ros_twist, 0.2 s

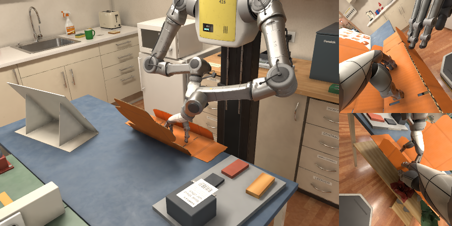R 288 -2 895, -15 -5 -99, 94 29 -16, 42, tips 30 104 101, 29 155 105, 3 170 105, -19 156 105. L 495 56 858, 1 -1 -100, -12 99 -1, 75, tips 11 -5 134, 25 -97 136, 7 -96 135, -12 -98 131. Base. Camera 1377 886 1592, -63 -63 -45, -68 73 -6

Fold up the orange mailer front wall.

right_twist: {linear: {x: -0.059, y: -0.004, z: -0.034}, angular: {x: 0.08, y: -0.26, z: 0.06}}
right_gripper: {position: 0.041}
right_thumb: {thumb_x: 0.000, thumb_y: 0.000, thumb_z: 0.000}
right_index: {index_x: 0.000, index_y: 0.000, index_z: 0.000}
right_middle: {middle_x: 0.001, middle_y: -0.010, middle_z: 0.012}
right_ring: {ring_x: 0.000, ring_y: 0.000, ring_z: 0.000}
left_twist: {linear: {x: 0.000, y: 0.000, z: 0.000}, angular: {x: 0.00, y: 0.00, z: 0.00}}
left_gripper: {position: 0.072}
left_thumb: {thumb_x: 0.000, thumb_y: 0.000, thumb_z: 0.000}
left_index: {index_x: 0.000, index_y: 0.000, index_z: 0.000}
left_middle: {middle_x: 0.000, middle_y: 0.000, middle_z: 0.000}
left_ring: {ring_x: 0.000, ring_y: 0.000, ring_z: 0.000}
cmd_vel: {linear: {x: 0.000, y: 0.000}, angular: {z: 0.00}}
